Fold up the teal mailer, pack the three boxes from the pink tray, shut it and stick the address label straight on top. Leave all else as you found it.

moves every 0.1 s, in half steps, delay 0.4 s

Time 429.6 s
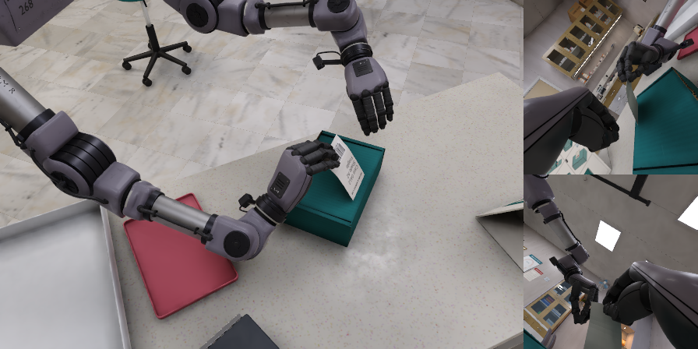C549 R521642383583512555501402519000t515543623i521552624m505551625r489548621l472548609e413627367 L547644403529584455511544589000t515459624i521449625m505450625r489449622l471448610e462608469

R492520506512500521500
R495514503510502515500
R497506499503502505500
hold
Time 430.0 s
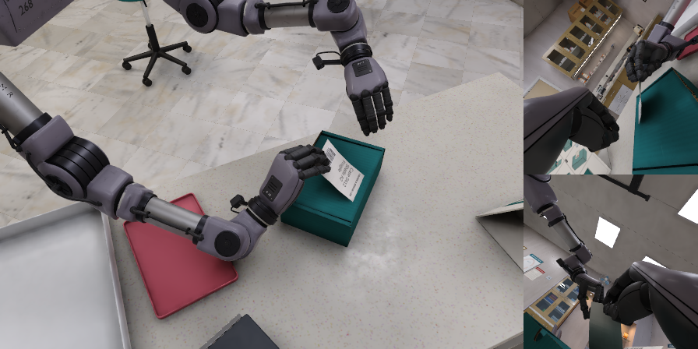C549 R518647385581517556510402516000t515543623i521552624m505551625r489548621l472548609e407632369 L547644403529584455511544589000t515459624i521449625m505450625r489449622l471448610e462608469

R502498499
R500500500501500502500 L498504497500498500500
R501506502504500509500 L482528476497492502500
R501512502508500516500 L465552451495486503500
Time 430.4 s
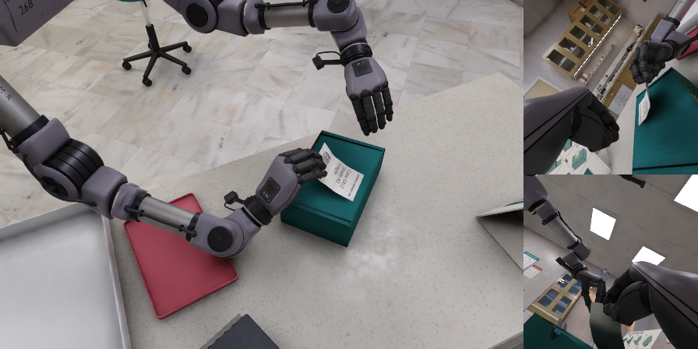C549 R517649385580520556516402512000t515543623i521552624m505551625r489548621l472548609e404634370 L547644403529584455511544589000t515459624i521449625m505450625r489449622l471448610e462608469

R500514500512500521500 L454558435495488503500
R501514497512500526500 L456548431497492502500
R506512498513500527500 L467538443500496500500
R506512498514500524500 L478534459
